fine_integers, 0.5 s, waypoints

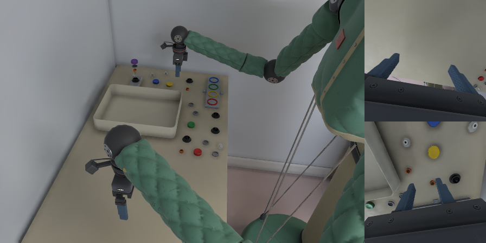R 691 -547 919, 0 0 -100, 0 -100 0, 46. L 716 368 1075, 0 0 -100, 0 -100 0, 110. Base. Camera 543 867 1803, 6 -75 -65, -99 -12 4
69148,-54748,91873,-31395,-26,12,4602,71585,36847,107534,31397,-5,-28,11000,0,0,0

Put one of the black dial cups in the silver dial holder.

63450,-65852,85960,-31393,-22,8,4602,71617,36766,107541,31410,-3,-39,11000,-1,-4,-1
